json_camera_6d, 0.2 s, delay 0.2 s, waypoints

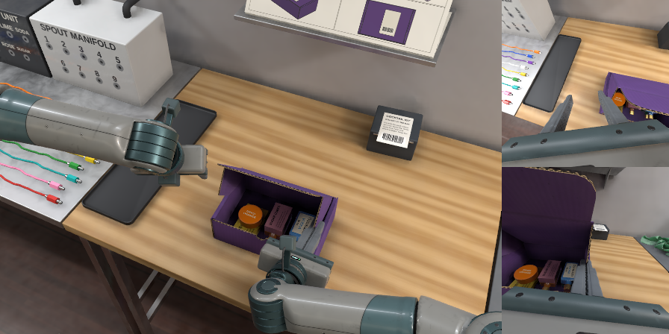R 138 127 997, 40 -39 83, 90 32 -29, 2. L -134 12 987, 7 17 98, 100 -1 -7, 63. Base. Camera 1785, -2 -67 -74
{"right": {"position": [0.138, 0.127, 0.997], "rotation": [0.155, -0.863, -0.481, 0.903, 0.321, -0.286], "gripper": 0.002}, "left": {"position": [-0.134, 0.012, 0.987], "rotation": [0.003, -0.986, 0.166, 0.998, -0.008, -0.070], "gripper": 0.063}, "base": [0.000, 0.000, 0.000]}

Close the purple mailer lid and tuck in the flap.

{"right": {"position": [0.139, 0.127, 0.997], "rotation": [0.156, -0.862, -0.482, 0.904, 0.321, -0.282], "gripper": 0.000}, "left": {"position": [-0.078, -0.042, 0.928], "rotation": [-0.480, -0.774, 0.413, 0.877, -0.440, 0.196], "gripper": 0.068}, "base": [0.000, 0.000, 0.000]}
